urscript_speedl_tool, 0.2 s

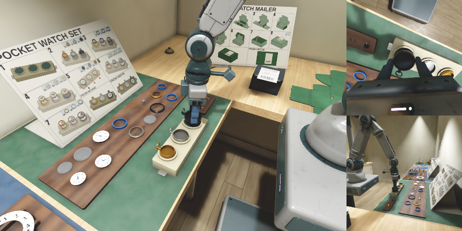R 72 398 492, 0 100 0, -1 0 -100, 55. Base. Camera 468, 1 64 77, 100 -2 0

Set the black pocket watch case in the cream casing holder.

speedl(in_tool([-0.004, -0.002, 0.040, 0.00, 0.00, 0.00]), a=5)
rq_move(139)
set_base([0.000, 0.000, 0.00])
